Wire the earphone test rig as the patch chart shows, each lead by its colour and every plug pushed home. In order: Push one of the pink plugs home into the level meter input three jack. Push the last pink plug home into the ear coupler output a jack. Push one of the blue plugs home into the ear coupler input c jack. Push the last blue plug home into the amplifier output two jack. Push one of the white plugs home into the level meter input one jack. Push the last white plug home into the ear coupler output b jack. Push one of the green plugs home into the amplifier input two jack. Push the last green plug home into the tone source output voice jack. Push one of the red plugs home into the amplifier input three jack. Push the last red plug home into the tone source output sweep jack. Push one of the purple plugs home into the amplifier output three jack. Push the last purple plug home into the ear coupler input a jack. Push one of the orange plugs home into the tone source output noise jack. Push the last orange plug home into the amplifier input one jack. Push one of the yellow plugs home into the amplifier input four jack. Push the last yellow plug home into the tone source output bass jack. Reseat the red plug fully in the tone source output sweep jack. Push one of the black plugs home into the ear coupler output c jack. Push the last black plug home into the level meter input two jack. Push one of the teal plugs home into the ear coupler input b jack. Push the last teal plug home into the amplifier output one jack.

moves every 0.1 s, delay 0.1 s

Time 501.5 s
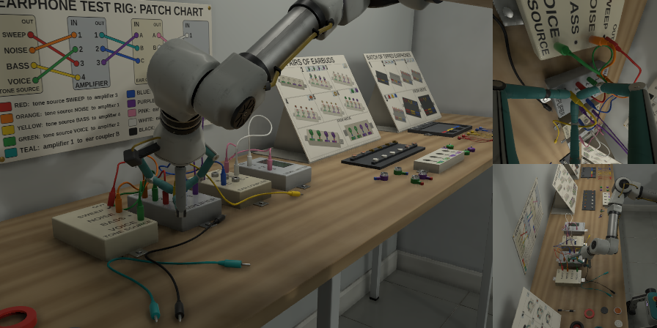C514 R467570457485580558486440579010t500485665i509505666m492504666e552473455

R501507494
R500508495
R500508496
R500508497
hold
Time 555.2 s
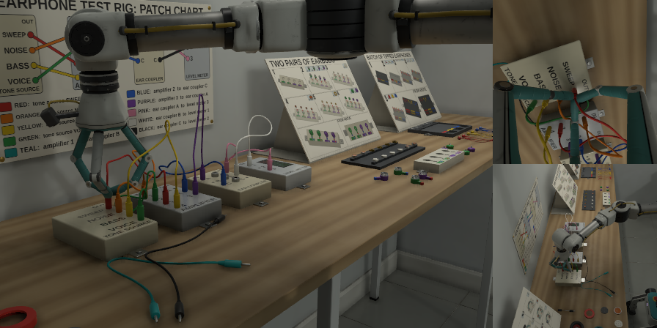C514 R440571451499600507495493600001t500491666i504506666m495502665e533494436

Rt500505498i496493497m505497498
Rm504498498
Ri497494498
Rt500504498
Rt500504499m503499499
Ri498494499
hold
Rt500503499i498495499m502499499
Ri499495499m502500500
Rt500502499i500495499m501500500
R501500498t500501500i501496500
R501498498m500501501
R501496498
hold
Rm500501500
hold
Ri501497500
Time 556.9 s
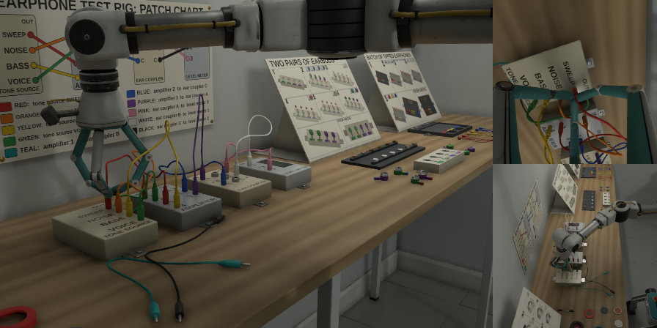C514 R440570451500600507495493600002t500491667i505506667m494503667e533494436

Rt500501500
hold
hold
R501496498
R501495498
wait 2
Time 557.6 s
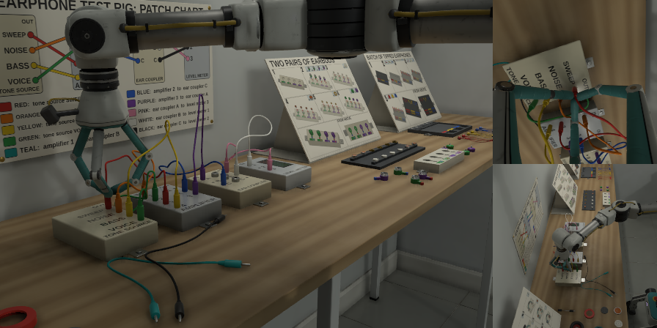C514 R440570451500600507495493600003t500491668i505506669m494503667e533494437

hold
Ri500497498
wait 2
R500497498
R500499498
R499501498
R499502498
R499502498
hold
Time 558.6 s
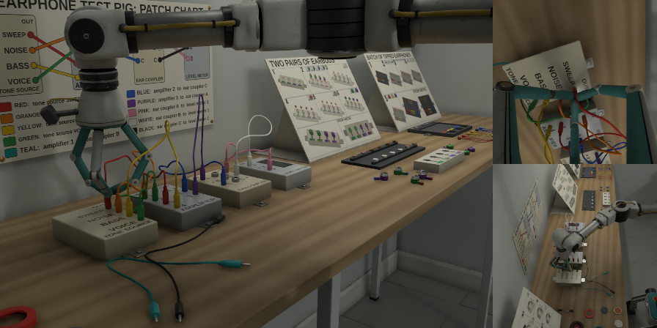C514 R440570451499600507495493600002t500491668i505506668m494503667e533494436

hold
hold
R501499499
hold
hold
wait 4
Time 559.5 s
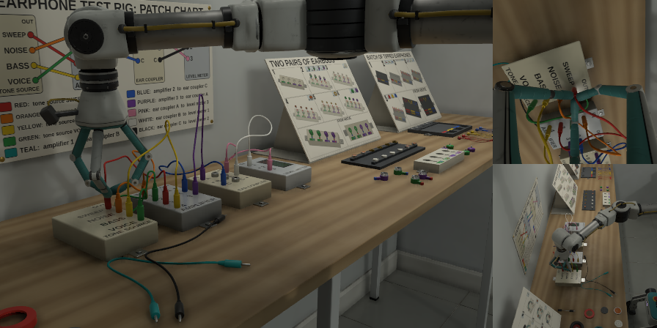C514 R440570451499600507495493600002t500491668i504506668m494503667e533494436

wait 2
Rt500499500i504499500m498502501
Rt500494500i508501500m494504501
Rt500492500i511503500m491505501
Rt500493500i511504500m493504500
Rt500497500i512504501
Ri513504502
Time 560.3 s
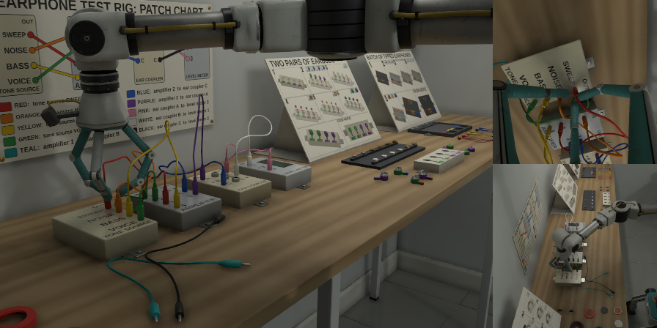C514 R440571451500600507495493600017t500483668i507507665m485508668e533494436

Ri514504503
Ri515504504
Ri516504504
Ri517505504
Ri518505505
Ri518505505
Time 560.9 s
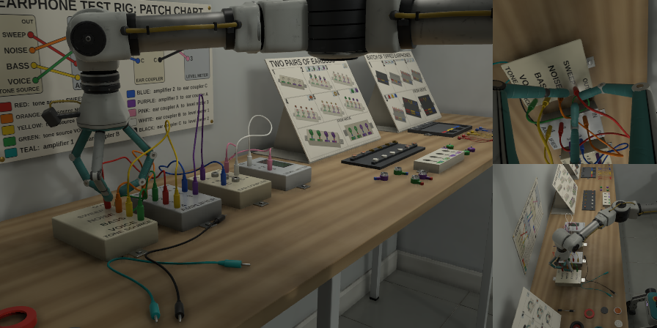C514 R441571451500600507495493600019t500482668i510507665m485509668e533494437

Ri519505506
Ri520506506
Ri521506506
Ri521506507
Ri522506507
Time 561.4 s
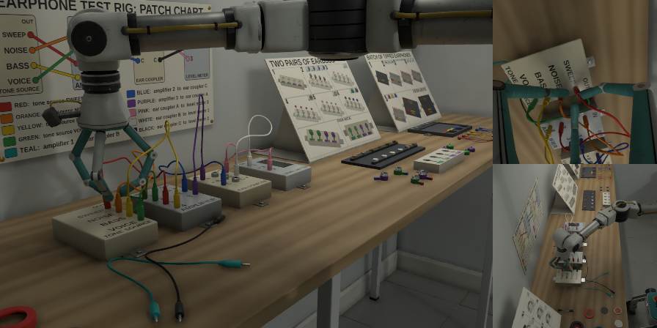C514 R441571451500600507495493600020t500482668i511508665m485509668e533495437

R497500498499500500500i523506507
R496504498497500500500i524507507
R496507498495500500500i524507508
R496509498494500500500i525507509
R496509498i526508510
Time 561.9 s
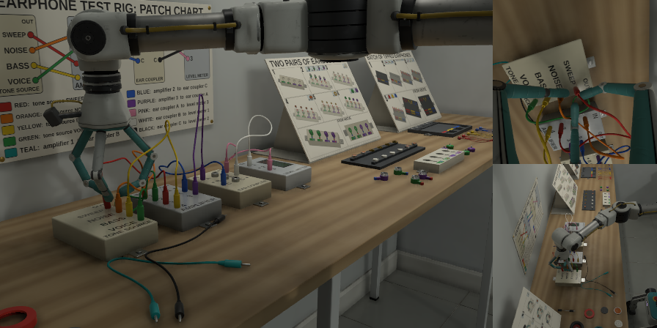C514 R441571451499600503495497600019t500482668i511507663m485509668e532495435

R497508498497500499500i528508511
Ri529509513
Ri531510514
Ri532510515
Ri532510515
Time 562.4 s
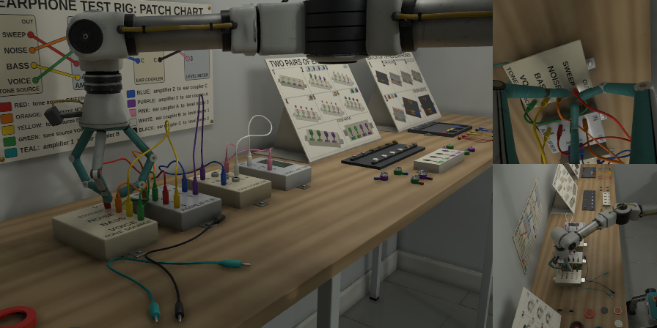C514 R440572451498600500495500600028t500482668i523511669m485509668e531496433

R501502497i490498497
Ri477493492
Rt500501500i489500497m501499500
Rt500505500i497501496m504497500
Ri498500497
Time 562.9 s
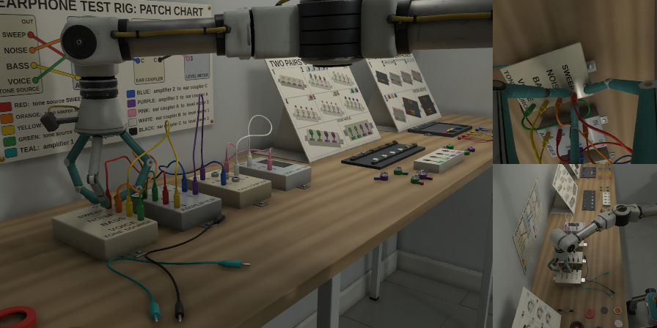C514 R439574451500600500495500600028t500483668i524513671m485508668e530497432

Rt500505500i499500497m505498500
Rt500505500i497499499m505498500
Ri495497500m504498500
Rt500499500i496497500m500499500
Ri496497500
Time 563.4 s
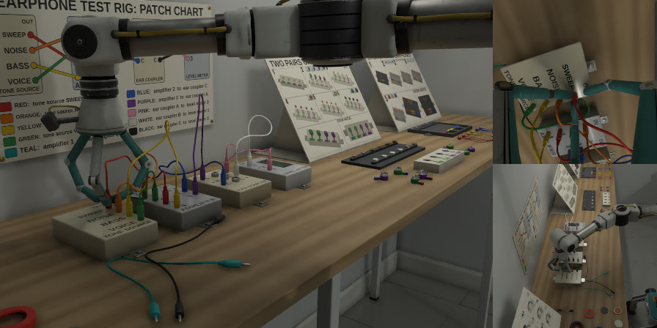C514 R439574451500600500495500600016t500490668i519511668m491505668e531497432

Ri495497500
hold
Ri495498500
Ri495498500
Ri496497500
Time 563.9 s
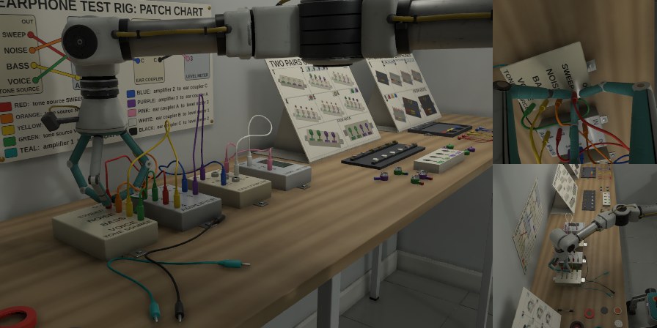C514 R439574451500600500495500600012t500488668i512507668m490505668e531497432

Ri496497500
Rt500504498i497498498m505498498
Rt500507496i495498496m508496496
Rt500507496i495497496
Rt500507496i493496496m509495495
Rt500508496i493496495m509494494
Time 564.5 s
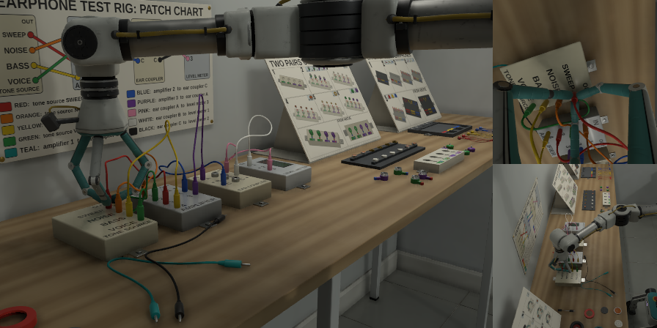C514 R439574451500600500495500600006t500490667i508505667m492505667e531497432

hold
hold
hold
R502496498
R502494498
hold
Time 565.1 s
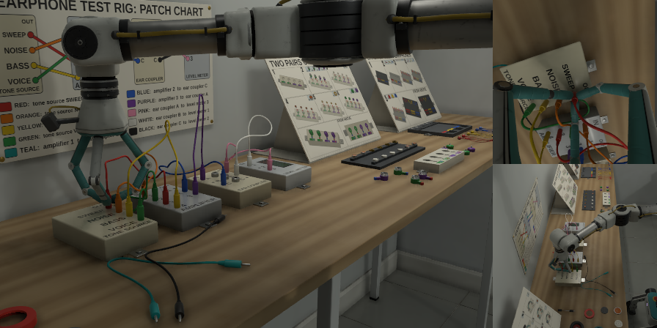C514 R439574451500600500495500600006t500490667i508505667m492505667e531497432

Rt500508495i491495494m511494493
Rt500509494i490494493m512493492
Rt500510494i489493493m513493492
hold
R502495498
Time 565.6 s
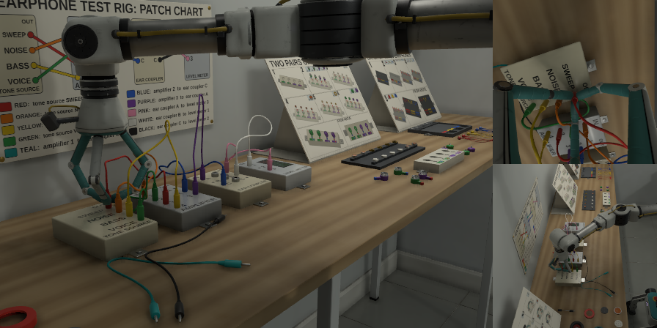C514 R439574451500600500495500600006t500490667i508505667m492505667e531496433

hold
Rt500509494i490494493m512493492
hold
Rt500508495i491495494m511494493
hold
R502494498
R502493498
R502492498
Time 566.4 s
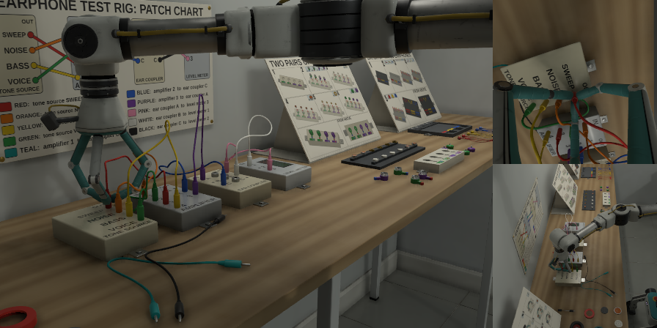C514 R439573451500600500495500600006t500490667i508505667m492505668e531496433

hold
R503493498
hold
hold
hold
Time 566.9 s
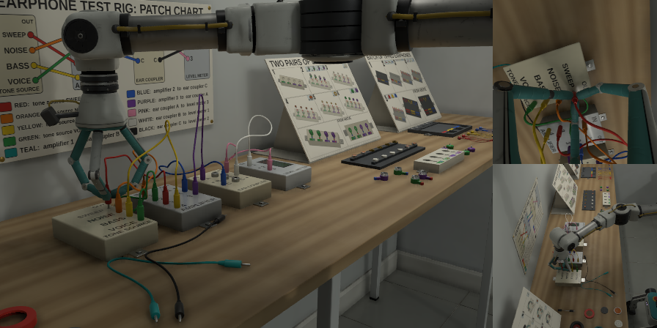C514 R439571451500600500495500600006t500490666i508505667m493505667e531495433

hold
Rt500508495i490494493m512493492
Rt500511494i487492491m514491490
R501499497t500517489i480488485m521488484
Ri479488485m522487484
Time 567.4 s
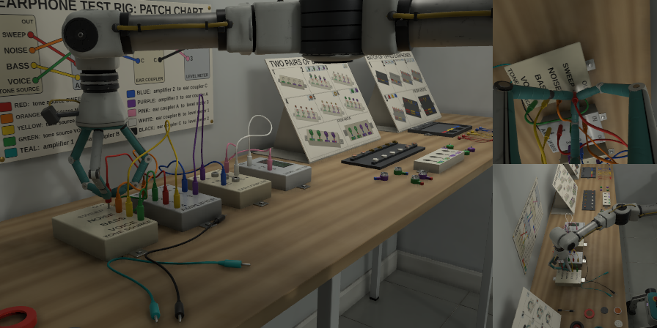C514 R440571451500600500495500600006t500491666i508505666m493505667e531495433

R501501497
R502503497i479487484
R502505497
R502507496
R501508496
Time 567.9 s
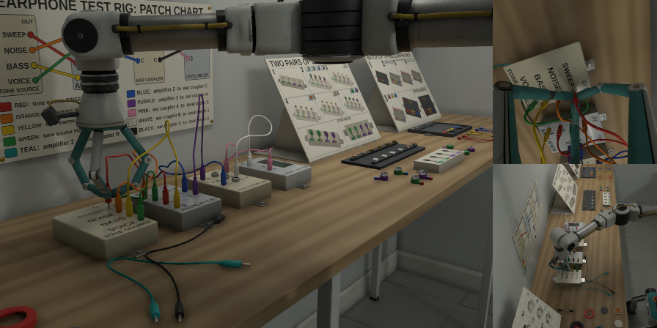C514 R440572451500600500495500600005t500492665i509506666m493505666e531496432

R501509496
R501510496
R501510497
hold
Rt500514492i479488486
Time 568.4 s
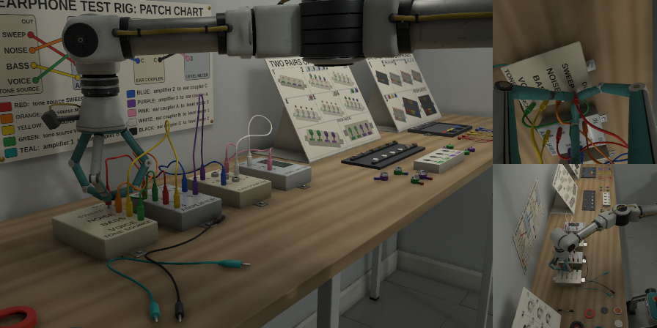C514 R440573451500600500495499600005t500492664i509506665m493505666e530497432

hold
Rt500516490m521486486
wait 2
R502510497
hold
R502511498
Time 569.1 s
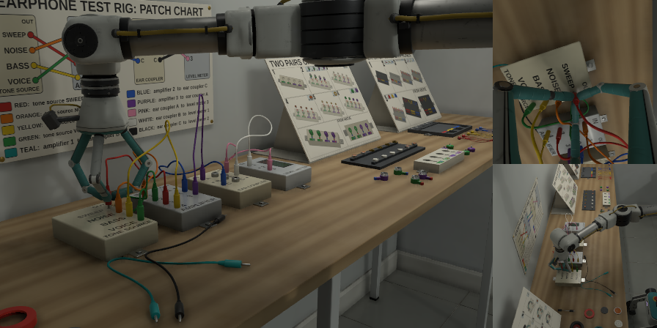C514 R440573451499600501495499600005t500493664i509506665m493506665e530497431

hold
hold
hold
R501511498
R501512498
hold
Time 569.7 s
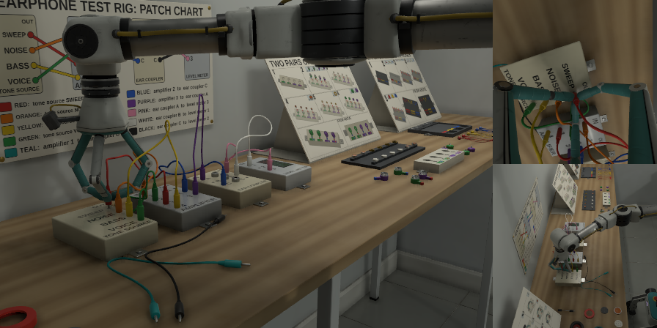C514 R440573451499600501495499600005t500493664i509506665m493506665e530497431

R502513499
hold
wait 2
R501510499
R501507499
R501504499
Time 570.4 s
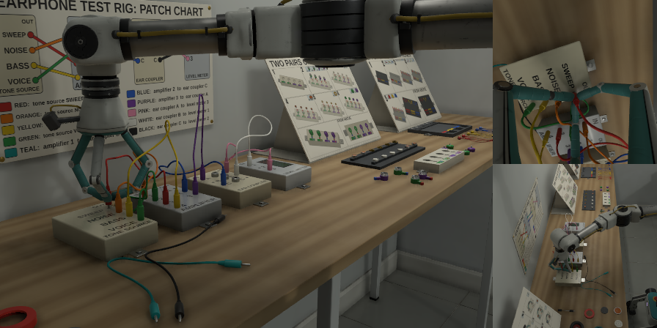C514 R440573451499600501495499600005t500493663i509506664m493506665e530497431

R502501498
R502499498
R502496498
R502495498
R502494497
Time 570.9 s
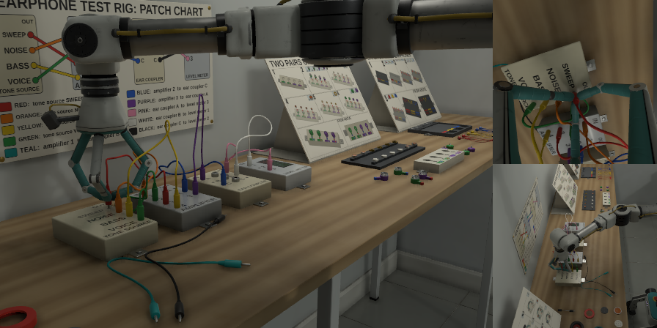C514 R440573451500600500495500600005t500493664i509506666m493506666e530497432

Ri479487485m522486484
hold
hold
hold
hold
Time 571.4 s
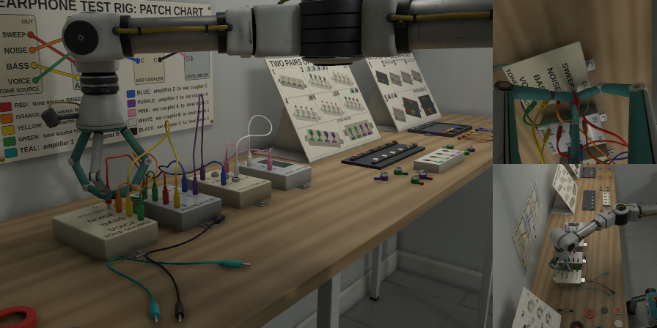C514 R440572451500600500495500600005t500493664i509506666m493506667e531496433

R501500497
hold
hold
hold
hold
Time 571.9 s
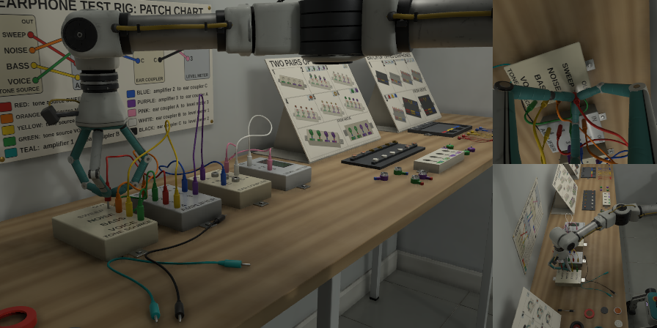C514 R439571451500600500495500600005t500493664i509506666m493506667e531496432

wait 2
R502503497t500514492m522486483
R502505497
R502506497
R502508497
R501510497
R501511497
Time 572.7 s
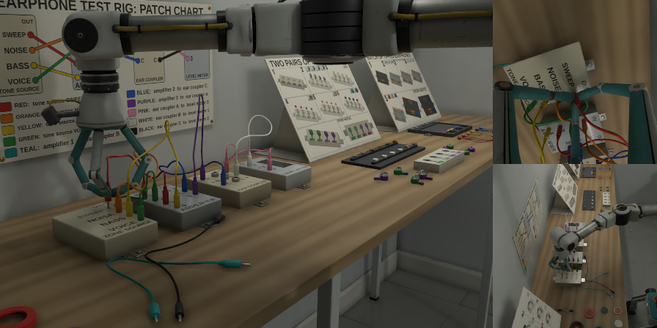C514 R440572451500600500495500600005t500493664i509506666m493506666e531496432

hold
hold
R501507496
hold
hold
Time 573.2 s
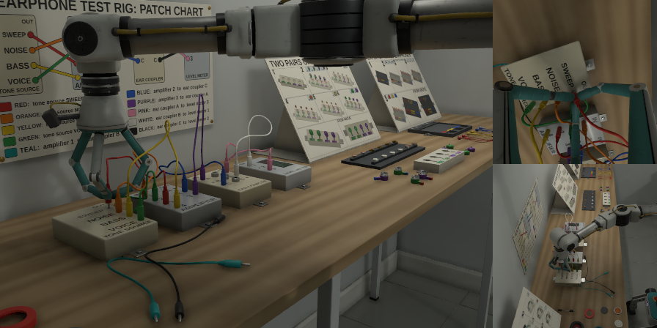C514 R440573451500600500495500600005t500493663i509506666m493506666e530497431

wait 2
R501504496
R501501496501500500500
R501499496506500500500
R501498496512500501500e509495515
R502498496517500502500
R502499496518500502500
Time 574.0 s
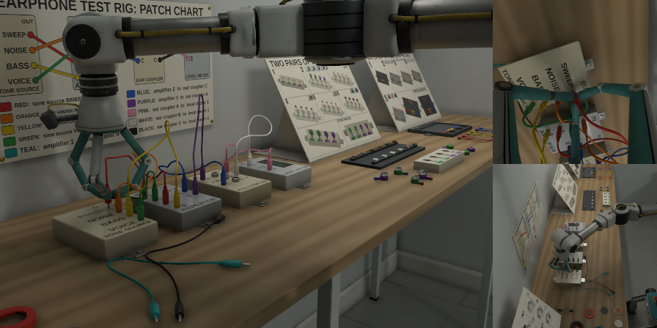C514 R439572452499600507495493600005t500493664i509506666m493506666e532496434

R502499496514500502500t500514493i478487484m522486482
hold
hold
R501500499
hold
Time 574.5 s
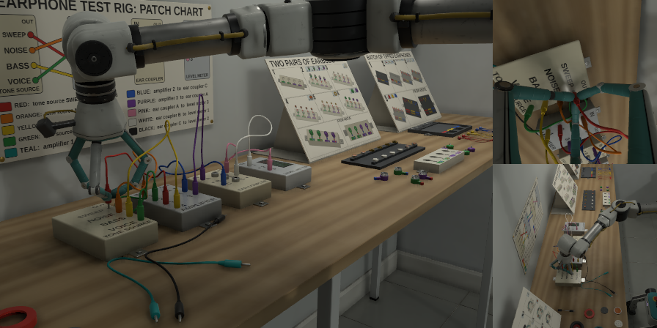C514 R440572452497598522495478597005t500493664i509506666m493506667e534494438

hold
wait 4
R500501499
R500503499
R500504499
R500506499
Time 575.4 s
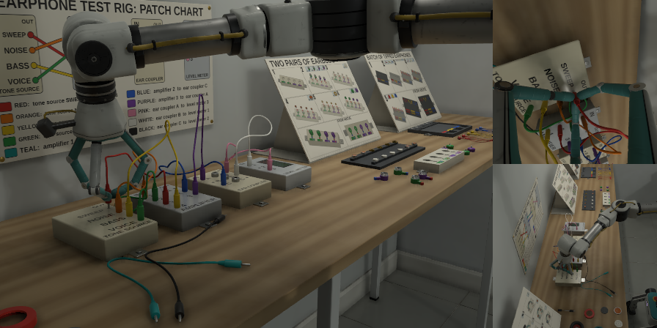C514 R440572452497598522496478598005t500493664i509506666m493506666e534495438

R500507499t500513494
R501507499
R501506499t500515490i479487485m521486484
R500507499
R500507499
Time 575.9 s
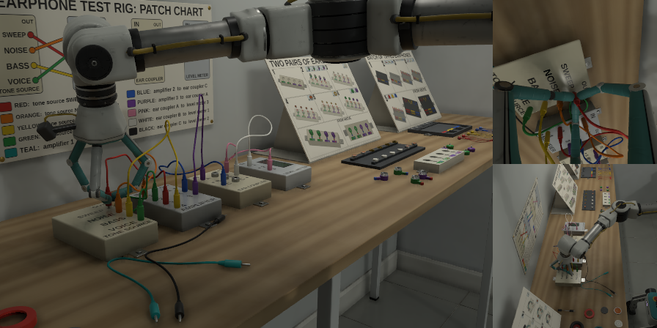C514 R440573452497598522496478598005t500493664i509506666m493506666e534495438

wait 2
R500506499
R500507499
R500508499
R500509499
hold
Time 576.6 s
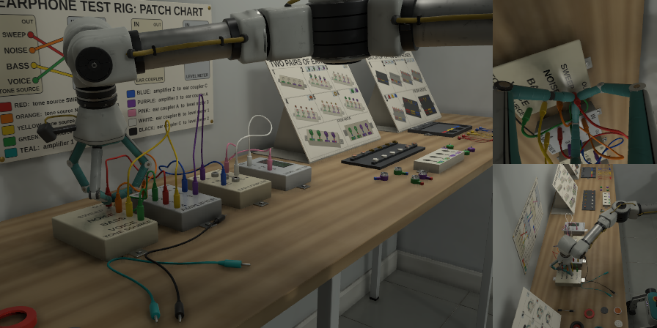C514 R440574452497598522496478597005t500493663i509506665m493506666e534496438

R500510499
hold
hold
R501504499t500514493i480487487m521486486
R501503499t500504507i489493503m511492502
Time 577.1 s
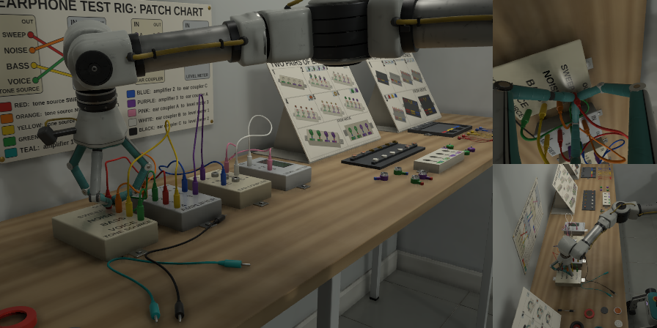C514 R440575452497598522496478597005t500493663i509506665m493506666e534497437

R501501499t500476528i514507525m484507525
R501500499t500454534i531517529m467517529
R500498500t500454526i541523524m457524524
R500504498t500451517i538521512m468518511
R500504496t500452512i516509504m486508503
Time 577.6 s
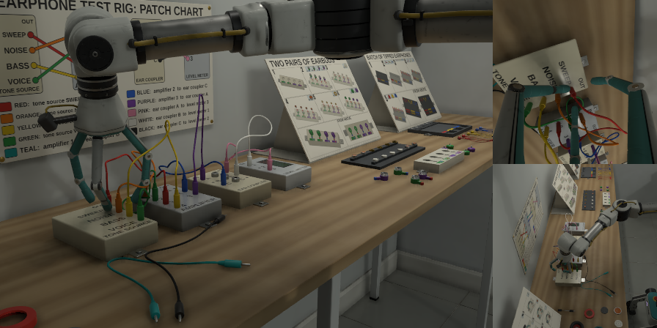C514 R440570453496597522496478597066t500482689i544526699m457524699e534494438

R500502495499499498500t500451509i501500500m493504500
R500499495494499498500t500451506i494497499m494504500
R500498496488499497500t500452502i495497499
R500496498484500497500m495504500
R500495499484500497500t500477499m496503499
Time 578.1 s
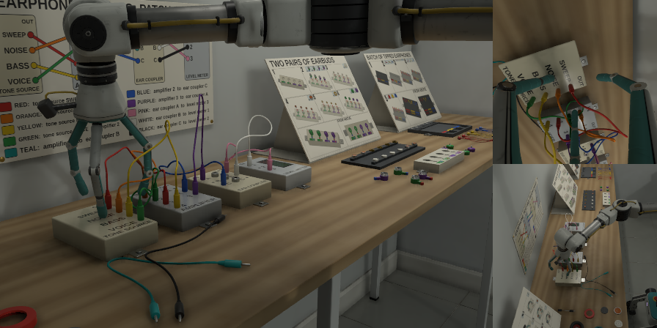C514 R440567452499599510495490599110t500429698i549528699m450529701e532493435

R500492499489500499500t500495500
R502492499t500514502
Rt500519502m499501499
Rt500516501
Rm500500499
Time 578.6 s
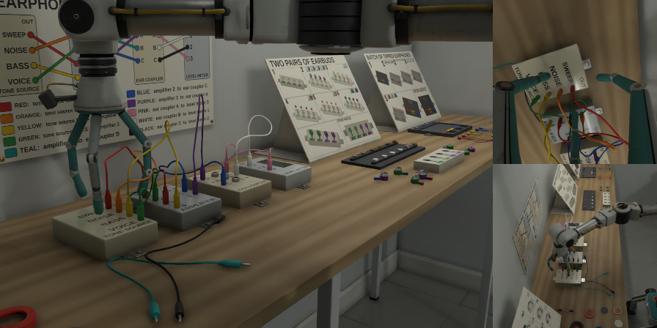C514 R439565452500600500495500600104t500440699i549528699m450529699e530493431

hold
Rt500501500m499500500
hold
R503499498
R503500497m499501500
hold
Rm500501500
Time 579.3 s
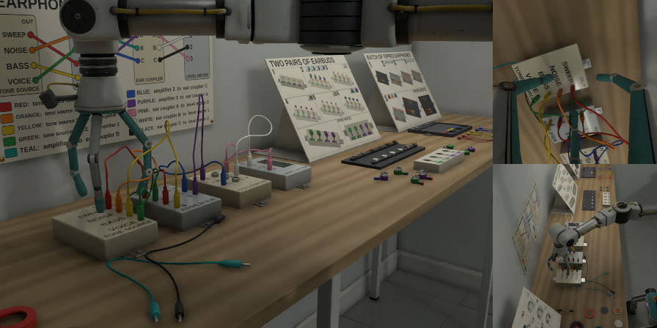C514 R439565452500600500495500600100t500444699i549528699m451528699e531493432

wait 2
R502498498m499500500
R502496498
R502494498
R502492498
R502491498
R502491498m499500501
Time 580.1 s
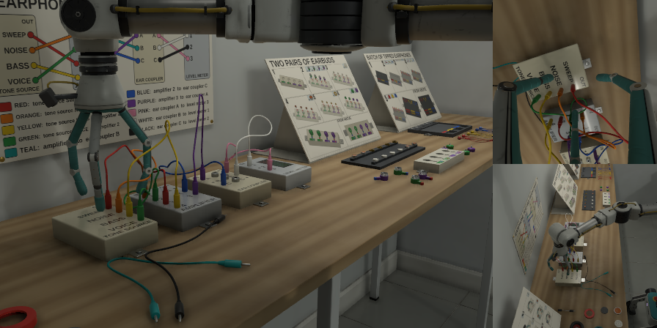C514 R439564452500600500495500600099t500444699i549528699m452528699e531492432

R502491497
R502492497
R502492498m501499499
R502491498
R502491498
